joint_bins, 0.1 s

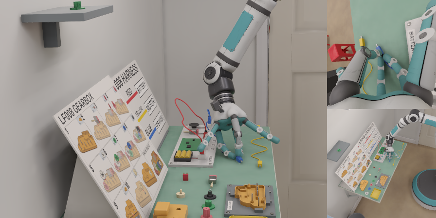R joints 12 72 77 47 55 37, 627 36 18, -5 63 -78, 6 -77 -63, 7, tips 0 -11 145, 112 -36 130, 8 8 146, -8 8 146, -111 -36 131. Torso joints 778. Camera 1033 1455 521, -14 -96 -24, -99 15 -4

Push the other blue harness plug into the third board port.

128 128 128 128 128 128 0 128 128 128 127 128 129 128 128 128 128 128 128 129 128 129 128
